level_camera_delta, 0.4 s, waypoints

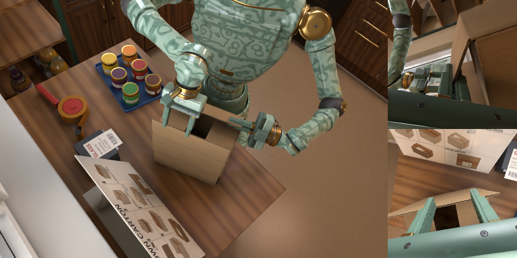R 20 741 445, -14 94 -32, -92 -1 39, 60. L 198 814 520, -96 -8 27, -21 84 -50, 3. Base. Camera 1054, 8 86 51, 100 -9 0

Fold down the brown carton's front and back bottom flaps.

R493540495488499505500 L500500500501500500498 B500500500
